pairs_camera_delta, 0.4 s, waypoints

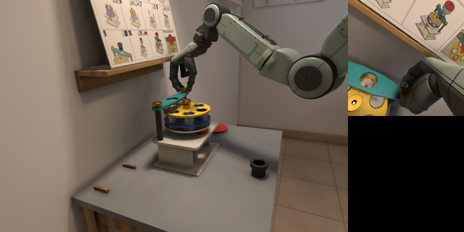R 37 -107 843, 6 95 32, -80 -15 59, 17, tips 17 37 148, 31 74 149, 7 73 148, -13 49 73. Camera 397, -6 -94 -32

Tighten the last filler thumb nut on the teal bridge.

position x=-3 y=-1 z=+0 rotation rx=+2.1 ry=+30.0 rz=+10.4 grip=-15 thumb thumb_x=+6 thumb_y=+30 thumb_z=-11 index index_x=-3 index_y=-14 index_z=-5 middle middle_x=+1 middle_y=-10 middle_z=-4 ring ring_x=+0 ring_y=+1 ring_z=-5
